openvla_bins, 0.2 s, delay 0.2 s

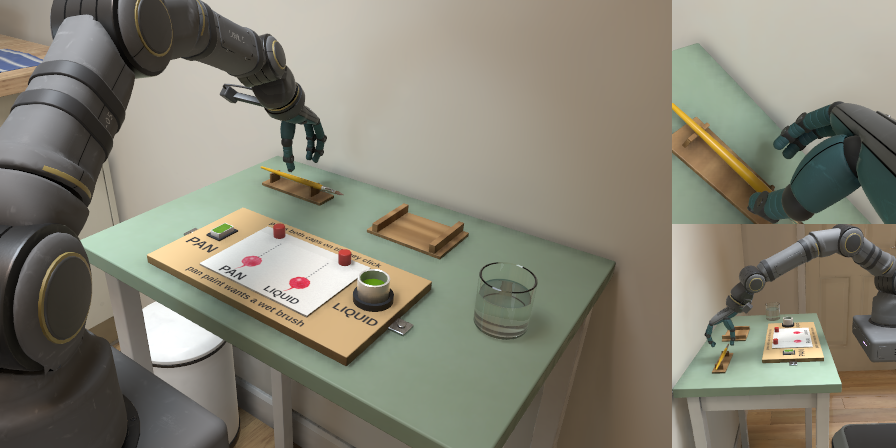R -58 -110 1014, -1 88 47, 60 -37 70, 44, tips 13 11 105, 20 67 105, 6 68 106. Base. Camera 1248, 1 -88 -47

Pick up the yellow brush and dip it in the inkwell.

128 135 132 129 129 129 96 128 127 128 128 126 128 128 127 128 128 128 128
